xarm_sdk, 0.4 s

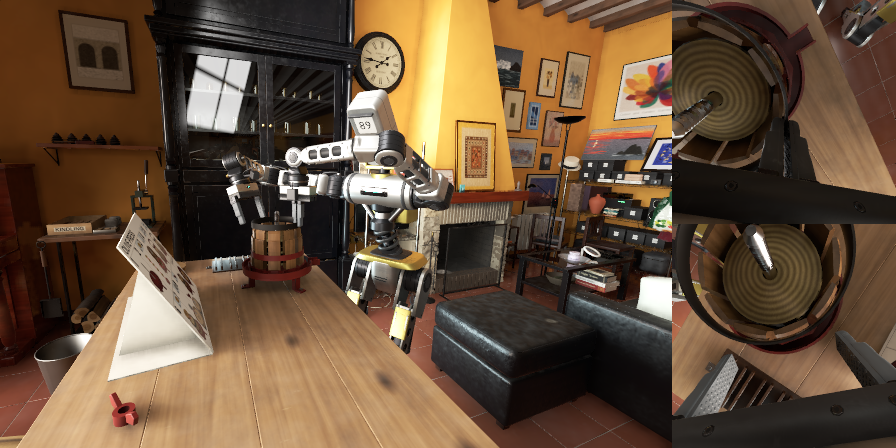R 448 -283 225, -9 35 -93, 97 26 0, 104. L 401 -106 226, 0 0 -100, -25 97 0, 4. Base. Camera 1115 608 425, -77 -60 -20, -62 79 2
right.set_servo_cartesian([447.8, -283.4, 224.6, -179.9, -21.0, 104.8])
right.set_gripper_position(805)
left.set_servo_cartesian([401.5, -106.4, 226.5, 179.9, 0.0, -165.2])
left.set_gripper_position(28)
base.move(0.0, 0.0, 0.0)

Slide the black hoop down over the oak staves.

right.set_servo_cartesian([444.8, -273.6, 224.6, -180.0, -21.1, 104.7])
left.set_servo_cartesian([400.6, -106.1, 227.4, 180.2, 0.0, -165.2])
left.set_gripper_position(0)
base.move(-0.1, 0.0, 0.0)
